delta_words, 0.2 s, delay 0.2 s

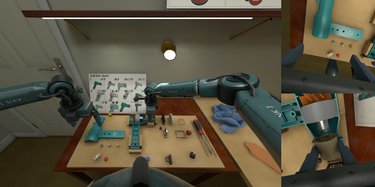R 56 487 386, 0 100 0, 0 0 100, 46. L -249 376 256, 1 100 1, 100 -1 0, 110. Base. Head 0 38. Camera 1291, 0 61 79, 100 0 0

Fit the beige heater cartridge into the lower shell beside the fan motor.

R down 9 tipaway 0 close 9 L right 0 tipaway 0
